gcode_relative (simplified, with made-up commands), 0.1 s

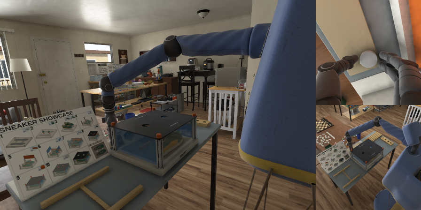R 923 52 33, -1 1 -100, -93 37 2, 57, tips 0 -40 177, 15 39 178, -15 39 178. Base. Camera 54 610 476, 64 -74 -23, -76 -65 -4

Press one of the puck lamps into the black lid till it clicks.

G91 G1 X0.5 Y-0.1 Z0.2 A0.0 B0.0 C0.0 S57.2
